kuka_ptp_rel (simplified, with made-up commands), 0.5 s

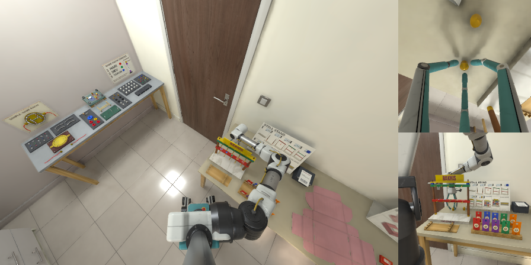R joints 66 47 -92 80 76 -69 -104, 606 -356 27, 0 0 -100, -77 64 0, 36, tips 0 -25 199, 21 12 200, -21 12 199. Torso joints 464. Base. Camera 48 -12 1195, 53 -1 -85, -3 -100 0

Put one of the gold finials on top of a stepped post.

PTP_REL {A1 0.68, A2 -0.25, A3 -1.81, A4 -0.46, A5 0.68, A6 1.23, A7 0.06}
GRIP(32.5)
SET_thumb({thumb_x 0.0, thumb_y 3.0, thumb_z 0.0})
SET_index({index_x -3.0, index_y -1.5, index_z 0.1})
SET_middle({middle_x 1.5, middle_y -1.6, middle_z 0.0})
